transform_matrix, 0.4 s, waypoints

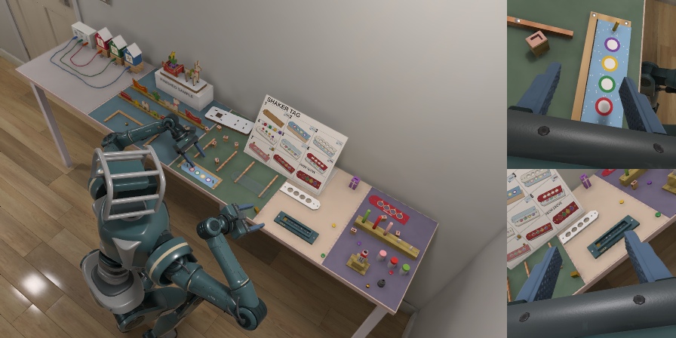R 346 -292 283, 91 -8 -42, -17 -96 -20, 70. L 442 195 58, 18 -70 -69, -97 -25 0, 66. Base. Camera -248 -835 1518, 45 44 -77, 76 -64 8
right matrix: 0.387 -0.173 0.906 0.346 -0.252 -0.965 -0.077 -0.292 0.887 -0.198 -0.417 0.283; gripper: 0.070
left matrix: 0.173 -0.968 0.181 0.442 -0.666 -0.251 -0.702 0.195 0.725 0.001 -0.689 0.058; gripper: 0.066
base: 0.000 0.000 0.000

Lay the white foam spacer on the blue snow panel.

right matrix: 0.388 -0.174 0.905 0.347 -0.252 -0.965 -0.077 -0.292 0.886 -0.198 -0.418 0.282
left matrix: 0.173 -0.968 0.182 0.443 -0.666 -0.251 -0.702 0.195 0.725 0.000 -0.688 0.058
base: 0.025 0.039 -0.003
